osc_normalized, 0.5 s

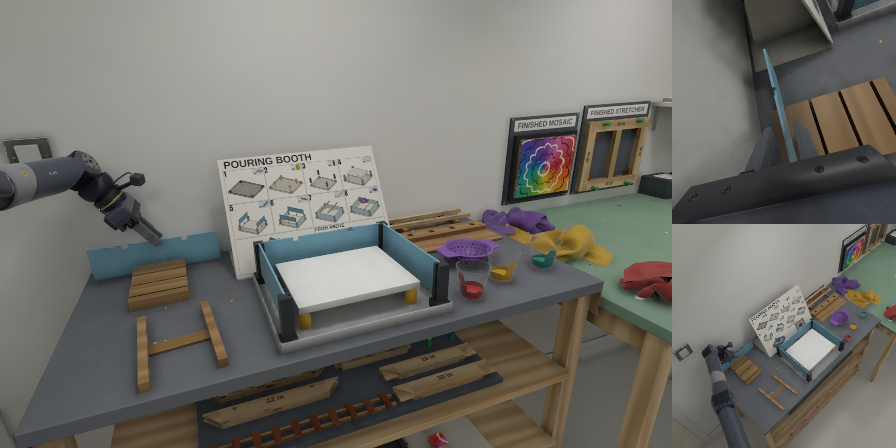R 778 198 92, 44 -35 -83, -69 -72 -6, 30. Base. Camera 121 -595 443, 85 39 -34, 41 -91 -4

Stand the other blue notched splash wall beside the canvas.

[-0.001, 0.003, -0.121, 0.000, 0.000, 0.000, 0.46, 0.000, 0.000, 0.000]
